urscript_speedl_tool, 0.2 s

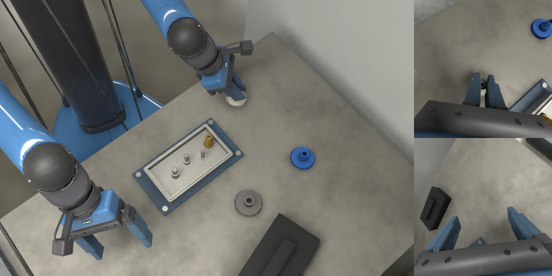R -158 858 164, 39 84 -38, -92 36 -15, 94. L 74 945 539, 51 85 -7, -14 0 -99, 14. Base. Camera 981, 0 91 41, 100 0 0

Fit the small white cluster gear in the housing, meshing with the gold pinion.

speedl(in_tool([0.000, 0.000, 0.000, 0.00, 0.00, 0.00]), a=5) # right
rq_move(0) # right
speedl(in_tool([0.056, 0.021, -0.105, -0.03, 0.00, 0.04]), a=5) # left
rq_move(254) # left
set_base([0.000, 0.000, 0.00])
